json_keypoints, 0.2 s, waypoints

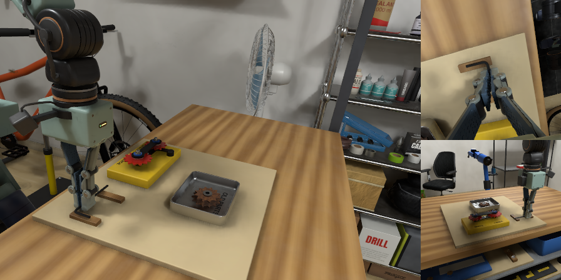R 495 -54 37, 0 0 -100, -100 0 0, 3. Base. Camera 825 -412 372, -26 88 -41, 94 33 10
{"arm": {"points": [494.7, -53.4, 157.2, 506.0, -54.0, 37.2, 483.2, -53.9, 37.3]}, "base": [0.0, 0.0, 0.000]}

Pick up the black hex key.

{"arm": {"points": [498.2, -53.0, 168.0, 501.1, -53.5, 47.7, 481.0, -53.4, 48.8]}, "base": [-0.1, 0.0, 0.000]}
